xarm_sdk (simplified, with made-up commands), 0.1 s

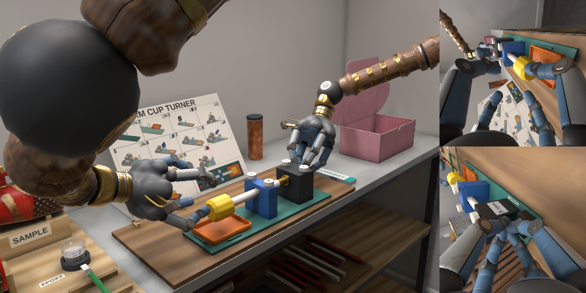R 541 -153 74, -20 72 -66, -54 -64 -54, 4, tips 0 -19 183, 3 -7 174, -8 4 174, -13 -8 181. L 515 234 143, -1 -93 -37, -70 27 -66, 67, tips 0 43 178, 43 0 178, -1 -43 178, -43 1 178. Base. Camera -145 686 515, 74 -59 -32, -63 -77 -5
right.set_servo_cartesian([540.6, -152.6, 74.1, -140.7, 31.4, -16.9])
right.set_gripper_position(16)
right.move_thumb(0.0, -19.5, 183.4)
right.move_index(3.2, -6.7, 173.6)
right.move_middle(-8.1, 3.9, 173.7)
right.move_ring(-13.5, -7.9, 181.1)
left.set_servo_cartesian([514.7, 233.5, 143.0, -119.1, -40.6, -160.6])
left.set_gripper_position(290)
left.move_thumb(0.0, 43.1, 178.3)
left.move_index(43.0, -0.1, 178.4)
left.move_middle(-0.6, -43.3, 178.4)
left.move_ring(-43.1, 0.6, 178.4)
base.move(0.0, 0.0, 0.0)

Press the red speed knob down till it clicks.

right.set_servo_cartesian([534.7, -148.1, 55.7, -141.9, 31.9, -17.1])
right.set_gripper_position(0)
right.move_thumb(0.0, -6.1, 177.2)
right.move_index(6.9, 4.3, 175.8)
right.move_middle(2.3, 7.7, 176.3)
right.move_ring(-4.4, -3.1, 176.3)
left.set_servo_cartesian([515.6, 233.5, 143.4, -119.2, -40.7, -160.6])
left.set_gripper_position(292)
left.move_thumb(0.0, 43.3, 178.4)
left.move_index(42.6, -0.1, 178.5)
left.move_middle(-0.5, -43.2, 178.6)
left.move_ring(-42.8, 0.6, 178.5)
base.move(-0.1, 0.0, 0.0)
